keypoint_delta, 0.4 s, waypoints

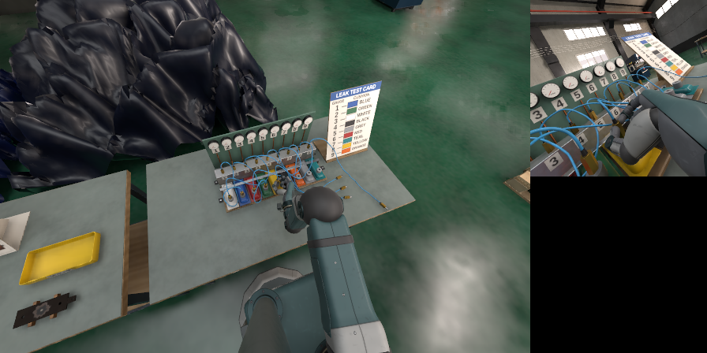R 54 768 423, -67 27 69, 67 -17 72, 1, tips 21 35 106, 19 59 106, 6 45 63. Base. Head 70 60. Camera 1644, 0 87 50, 100 0 0

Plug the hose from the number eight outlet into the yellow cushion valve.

R499516498505500505499501498t499519488i503482489m500500500 B500500500
